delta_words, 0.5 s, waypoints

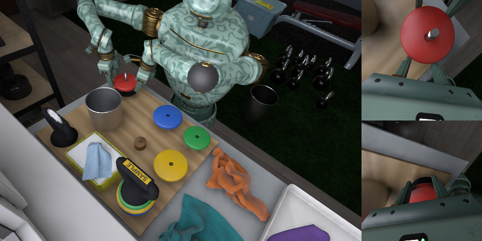R -205 709 776, 13 99 -2, 14 0 99, 52. L -89 712 760, -28 96 4, 13 -1 99, 51. Base. Camera 782, 11 77 62, 99 -15 0

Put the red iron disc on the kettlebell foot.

R right 5 down 32 tipright 1 close 2 L left 6 down 30 away 1 tipleft 1 close 1 B500500500
